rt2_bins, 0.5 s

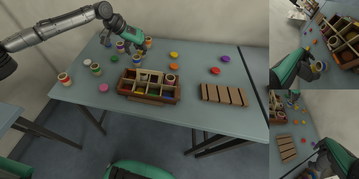R 519 -319 189, 9 -14 -99, 82 58 -1, 28, tips 15 17 124, 15 76 126, 7 44 74, -10 40 66, -21 39 60. L 607 141 72, 25 5 -97, -16 99 0, 30, tips 15 -16 124, 15 -78 126, 7 -44 74, -10 -40 66, -22 -39 60. Base. Camera 159 20 429, 55 18 -81, 24 -97 -5

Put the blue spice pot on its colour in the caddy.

0 128 128 128 128 128 128 180 128 128 128 128 128 128 128 128 128 128 128 128 128 128 128 127 128 113 128 128 128 175 128 128 128 128 128 128 128 128 128 128 128 128 128 128 128 128 128 128
